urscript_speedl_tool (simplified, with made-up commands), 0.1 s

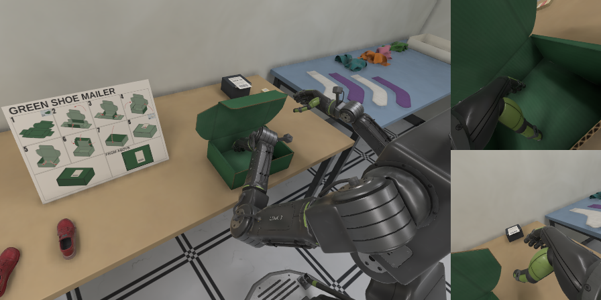R 363 559 962, -81 54 23, 14 -20 97, 65, tips 15 7 124, 21 87 125, 4 87 125, -12 88 122, -27 89 109. L 172 720 771, -1 100 1, 29 1 -96, 96, tips 15 12 123, 21 -106 124, 4 -107 125, -12 -107 122, -28 -103 103. Base. Camera 1516, 8 66 75, 99 -12 0

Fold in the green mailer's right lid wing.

right: speedl(in_tool([-0.016, 0.079, 0.176, -0.12, 0.34, 0.56]), a=5)
right: rq_move(80)
right: set_thumb([0.000, 0.000, 0.000])
right: set_index([0.000, 0.000, 0.000])
right: set_middle([0.000, 0.000, 0.000])
right: set_ring([0.000, 0.000, 0.000])
right: set_little([0.000, 0.000, 0.000])
left: speedl(in_tool([0.000, 0.000, 0.000, 0.00, 0.00, 0.00]), a=5)
left: rq_move(0)
left: set_thumb([0.000, 0.000, 0.000])
left: set_index([0.000, 0.000, 0.000])
left: set_middle([0.000, 0.000, 0.000])
left: set_ring([0.000, 0.000, 0.000])
left: set_little([0.000, 0.000, 0.000])
set_base([0.000, 0.000, 0.00])
